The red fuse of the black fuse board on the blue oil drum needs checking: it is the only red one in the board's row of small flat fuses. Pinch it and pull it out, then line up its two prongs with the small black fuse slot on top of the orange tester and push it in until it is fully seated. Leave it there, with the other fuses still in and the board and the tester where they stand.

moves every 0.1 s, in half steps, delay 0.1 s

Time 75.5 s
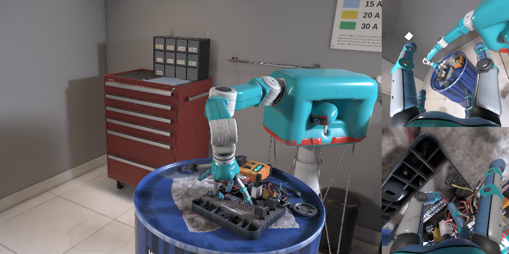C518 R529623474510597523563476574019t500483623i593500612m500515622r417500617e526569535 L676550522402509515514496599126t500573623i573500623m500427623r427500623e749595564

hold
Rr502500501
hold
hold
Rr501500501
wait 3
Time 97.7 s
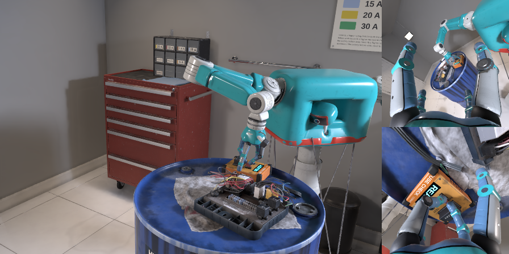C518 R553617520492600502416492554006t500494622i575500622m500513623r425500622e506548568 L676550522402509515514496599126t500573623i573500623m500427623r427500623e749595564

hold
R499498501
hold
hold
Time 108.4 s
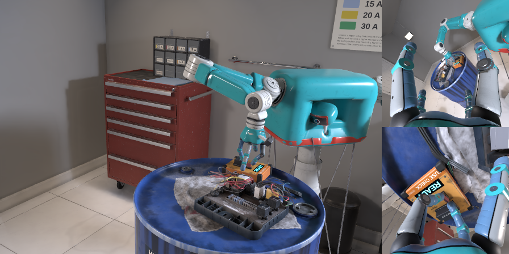C518 R554617521496600501408495538013t500488624i596500609m500514624r407500611e506546570 L676550522402509515514496599126t500573623i573500623m500427623r427500623e749595564

Rr503500502
Rt500504498i495500504m500493496r504500503
Ri495500504r504500503
Ri495500504r506500504
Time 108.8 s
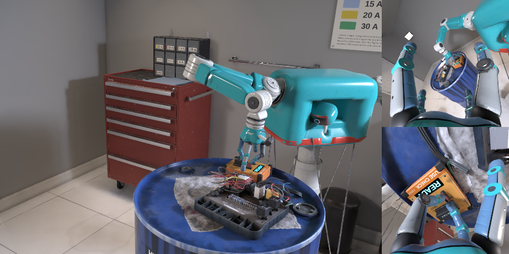C518 R554617521496600501408495538007t500490622i591500613m500511622r410500614e506546571 L676550522402509515514496599126t500573623i573500623m500427623r427500623e749595564

Ri494500504
Ri494500504r505500503
Ri495500503r505500503
R500498503500502500500i496500503r505500503
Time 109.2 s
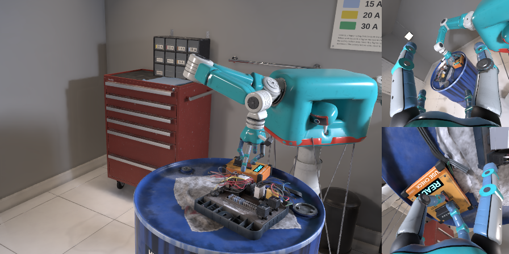C518 R554617521496600501408496538007t500490622i585500617m500511622r416500618e506546571 L676550522402509515514496599126t500573623i573500623m500427623r427500623e749595564

R500498503500508500500
R500498500500512500500
R500498500500514500500i502500498
R499498501500514500500
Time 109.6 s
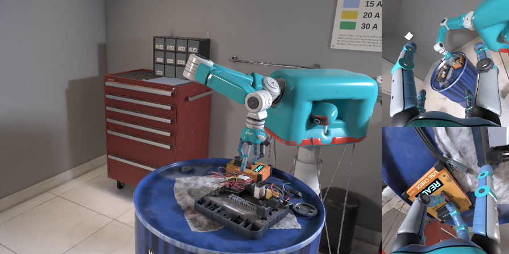C518 R554617521496600502409496542007t500490622i582500620m500511622r420500620e506546570 L676550522402509515514496599126t500573623i573500623m500427623r427500623e749595564

R499500501500512500500
R499500501500508500500
R500500503500504500500
hold
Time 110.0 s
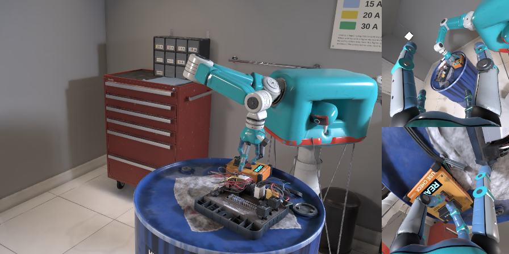C518 R554617521496600502414496550007t500490622i580500620m500511622r421500621e506546570 L676550522402509515514496599126t500573623i573500623m500427623r427500623e749595564

R499500501
hold
hold
hold
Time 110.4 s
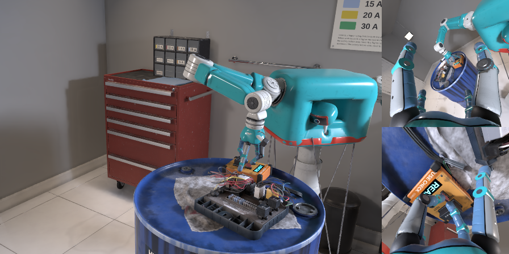C518 R554617521496600502414496551007t500490622i580500620m500511622r421500621e506546571 L676550522402509515514496599126t500573623i573500623m500427623r427500623e749595564

hold
hold
hold
hold
hold
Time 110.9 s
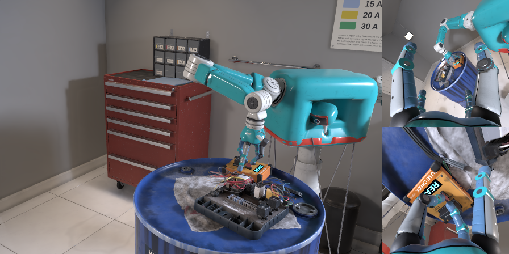C518 R554617521496600502414496551007t500490622i580500620m500511622r421500621e506546571 L676550522402509515514496599126t500573623i573500623m500427623r427500623e749595564

hold
hold
hold
hold
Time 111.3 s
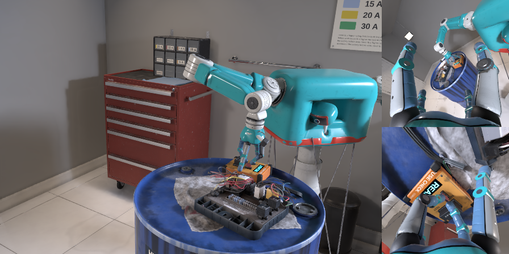C518 R554617521496600502414496551007t500490622i580500620m500511622r421500621e506546571 L676550522402509515514496599126t500573623i573500623m500427623r427500623e749595564

hold
hold
hold
R501498501
hold
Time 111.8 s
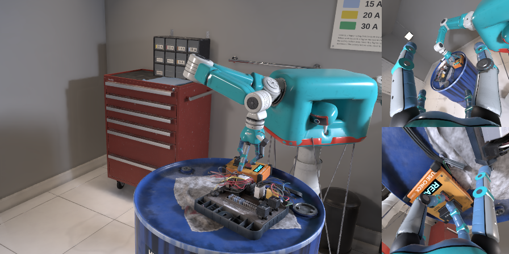C518 R554617521496600502414496551007t500490622i580500620m500511622r421500621e506546571 L676550522402509515514496599126t500573623i573500623m500427623r427500623e749595564

R500498500
hold
hold
R500498500
hold
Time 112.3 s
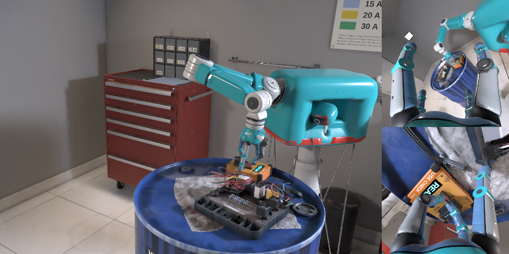C518 R554617521496600502414496551007t500490622i580500620m500511622r421500621e506547570 L676550522402509515514496599126t500573623i573500623m500427623r427500623e749595564

hold
hold
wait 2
R499500499
hold
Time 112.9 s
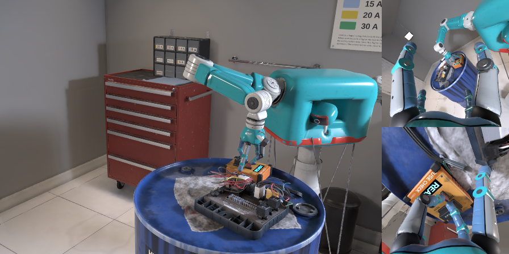C518 R554617521496600502414496551007t500490622i580500620m500511622r421500621e506547570 L676550522402509515514496599126t500573623i573500623m500427623r427500623e749595564

R500502500
hold
R499504501
hold
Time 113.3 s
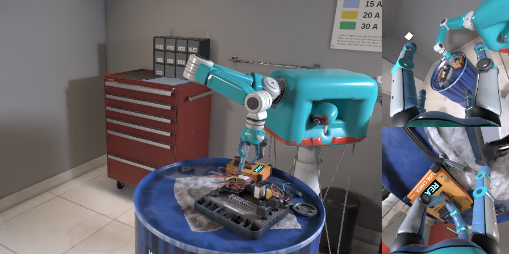C518 R554617520496600502414496551007t500491622i580500620m500511622r421500621e506547570 L676550522402509515514496599126t500573623i573500623m500427623r427500623e749595564

hold
hold
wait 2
R500506503
hold
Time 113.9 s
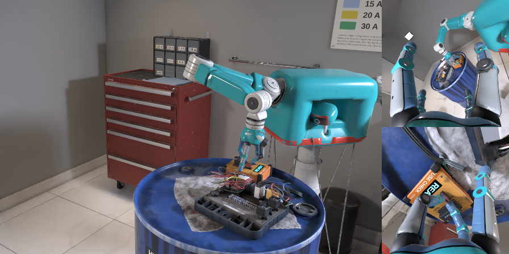C518 R554617520496600502414496551007t500491622i580500620m500511622r421500621e506547570 L677550522402509515514496599126t500573623i573500623m500427623r427500623e749595564

R500508503
R500510503
hold
R500512503
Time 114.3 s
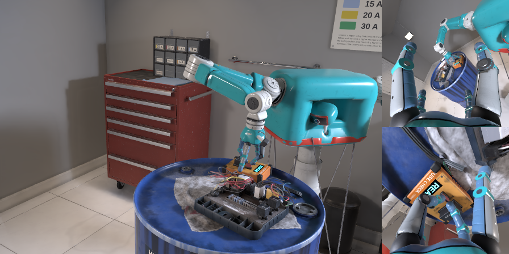C518 R554617521496600502414496551007t500491621i580500620m500511622r421500621e506547570 L677550522402509515514496599126t500573623i573500623m500427623r427500623e749595564

hold
R499514504
hold
hold
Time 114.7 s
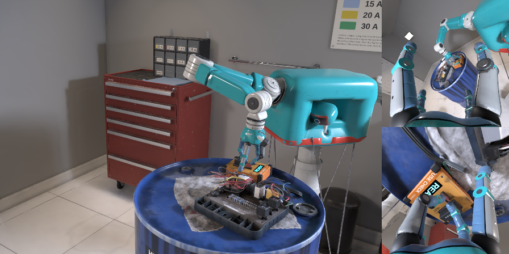C518 R554617521496600501414496551007t500491621i580500620m500512622r421500621e506547570 L677550522402509515514496599126t500573623i573500623m500427623r427500623e749595564

hold
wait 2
R499516504
R499518504
R499520504
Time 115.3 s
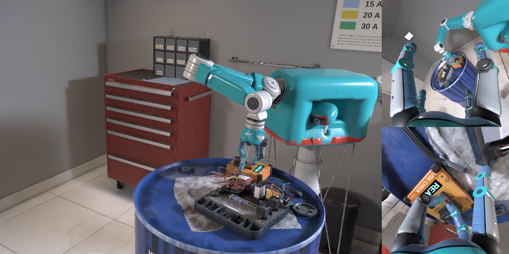C518 R554617521496600501414496551007t500491621i580500620m500512621r421500621e506547570 L677550522402509515514496599126t500573623i573500623m500427623r427500623e749595564

hold
R499520504
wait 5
R497516503
R497510503
R497506503
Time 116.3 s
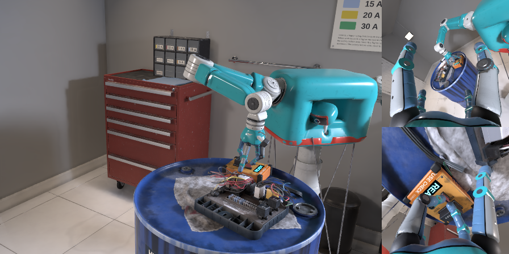C518 R554618521496600501414496551008t500491621i581500620m500512622r421500621e506547570 L677550522402509515514496599126t500573623i573500623m500427623r427500623e749595564

R499502501
R499500501
R499498501
R499496501
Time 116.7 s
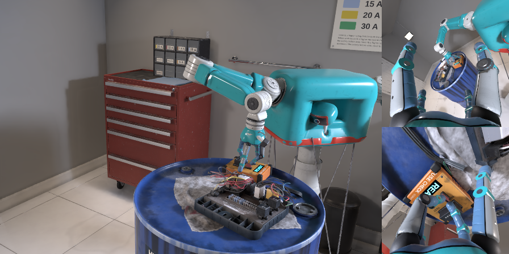C518 R554617521496600502414496551007t500491621i581500620m500512622r421500621e506547570 L676550522402509515514496599126t500573623i573500623m500427623r427500623e749595563

R499494501
hold
hold
Ri504500497m500497499
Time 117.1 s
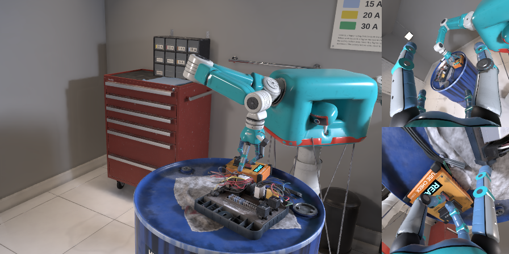C518 R554617521496600502414496551001t500492621i581500620m500507620r421500621e506547570 L676550522402509515514496599126t500573623i573500623m500427623r427500623e749595563

Rm500498499
Rt500499503i515500488m500503504r483500488
Rm500502504
Rt500501502m500501503
